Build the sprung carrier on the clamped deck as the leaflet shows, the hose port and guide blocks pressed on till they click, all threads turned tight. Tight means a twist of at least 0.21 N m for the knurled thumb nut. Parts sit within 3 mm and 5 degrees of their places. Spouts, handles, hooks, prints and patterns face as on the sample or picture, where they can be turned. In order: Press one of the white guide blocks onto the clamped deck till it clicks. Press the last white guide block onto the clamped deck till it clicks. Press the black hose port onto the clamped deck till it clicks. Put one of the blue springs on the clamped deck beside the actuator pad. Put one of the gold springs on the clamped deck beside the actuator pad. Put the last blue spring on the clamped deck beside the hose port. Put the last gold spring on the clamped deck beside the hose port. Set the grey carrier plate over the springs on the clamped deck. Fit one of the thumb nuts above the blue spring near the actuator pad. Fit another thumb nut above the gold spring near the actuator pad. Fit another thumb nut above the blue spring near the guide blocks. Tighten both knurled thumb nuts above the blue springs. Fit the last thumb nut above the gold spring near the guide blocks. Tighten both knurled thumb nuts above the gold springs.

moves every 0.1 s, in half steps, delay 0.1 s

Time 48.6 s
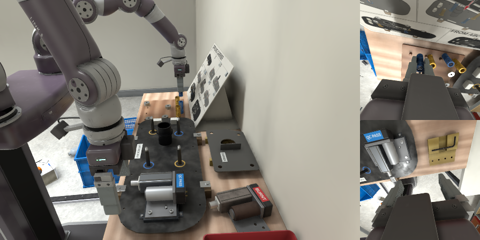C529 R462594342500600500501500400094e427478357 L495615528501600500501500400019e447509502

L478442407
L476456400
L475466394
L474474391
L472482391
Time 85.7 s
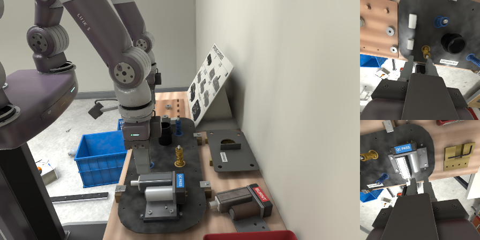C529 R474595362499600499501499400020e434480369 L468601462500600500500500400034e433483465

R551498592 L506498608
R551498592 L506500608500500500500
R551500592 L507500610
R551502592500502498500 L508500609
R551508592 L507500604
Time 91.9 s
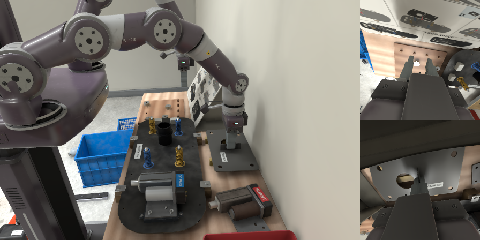C529 R535627421499600500501500400003e484525402 L500604516500600500501500400034e462490497

R485420501
R469398501
R444398504
R421416504
R404440507
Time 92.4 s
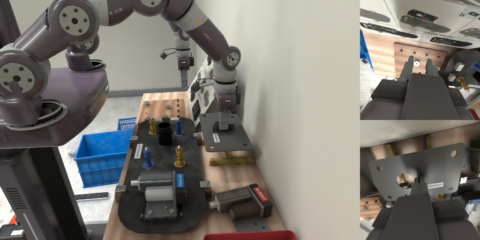C529 R528608421500600500501500400003e478505402 L500604516500600500501500400034e462490497

R393462508
R386480507
R386490507
R390496507
R393498508
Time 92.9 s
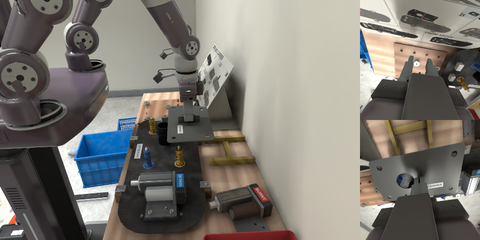C529 R497600424500600500501500400003e462487403 L500604516500600500501500400034e462490497

R410500506
R429504504
R456508502
R477510501
R492504498
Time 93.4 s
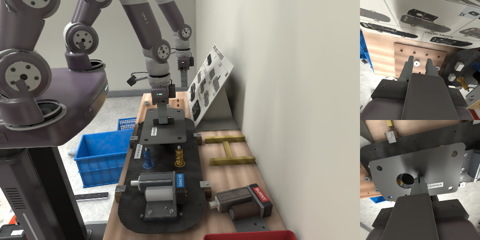C529 R479602425500600500501500400003e453482406 L500604516500600500501500400034e462490497

hold
hold
hold
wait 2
R497500495
R495504493
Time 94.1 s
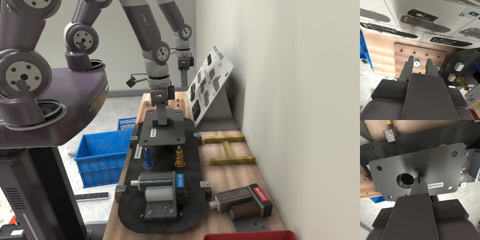C529 R479603425500600500501500400003e453483407 L500604516500600500501500400034e462490497

hold
hold
R498494498
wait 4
R497496497
R498500498
R498504498
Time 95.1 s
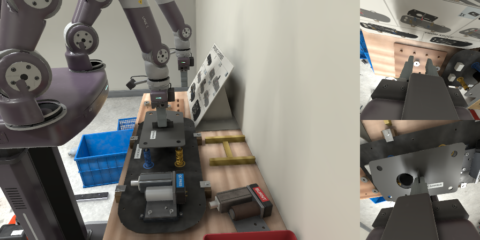C529 R479605424500600500501500400003e453484407 L500604516500600500501500400034e462490497

R498506498
R498504498
R498504500
R498504500
R498504500
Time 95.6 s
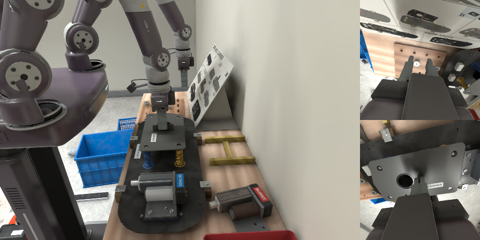C529 R479607424500600500501500400003e455486408 L500604516500600500501500400034e462490497

R498504498
R498504498
R498504500
R498504500
R498494498500500500500
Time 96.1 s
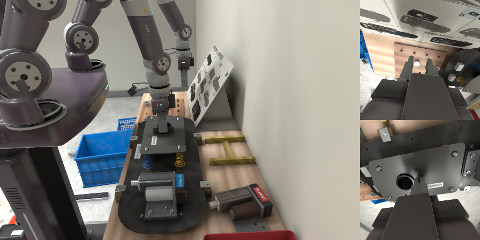C529 R479610424500600500501500400003e456488408 L500604516500600500501500400034e462490497

hold
hold
hold
hold
hold
R497498497498500500510
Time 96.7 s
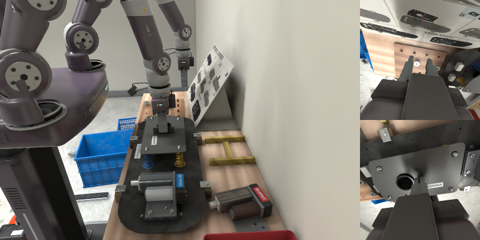C529 R479610424500600500501500400003e456488408 L500604516500600500501500400034e462490497

hold
hold
hold
hold
hold
R497480495
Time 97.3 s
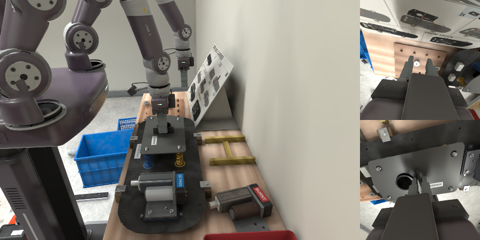C529 R479610424500600499501499400013e456488409 L500604516500600500501500400034e462490497

R498458489
R502442466
R506438440
R509450416500500500500
R511464400
